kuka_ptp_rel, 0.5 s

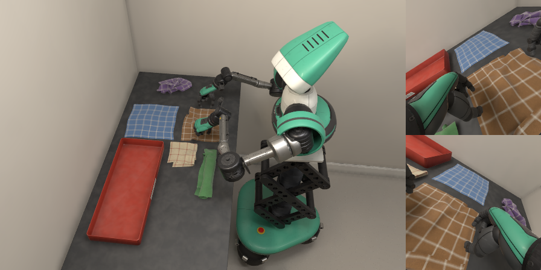R joints 7 33 -1 123 34 -80 23, 463 -244 894, -2 18 -98, 100 0 -2, 26, tips 15 19 124, 15 75 125, 6 43 74, -10 40 66, -22 39 60. L joints 76 27 -90 111 35 -77 93, 456 -44 896, -2 -17 -98, -100 0 2, 25, tips 15 -19 125, 15 -75 126, 6 -44 74, -10 -40 66, -21 -39 59. Torso joints 276. Base. Camera 299 1194 2229, 8 -67 -74, -99 -12 0

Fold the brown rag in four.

R: PTP_REL {A1 -2.88, A2 -0.45, A3 -0.10, A4 -1.33, A5 -1.07, A6 3.71, A7 -1.13}
L: PTP_REL {A1 -1.23, A2 0.43, A3 -2.47, A4 -0.46, A5 -2.47, A6 2.08, A7 1.59}
L: GRIP(25.2)
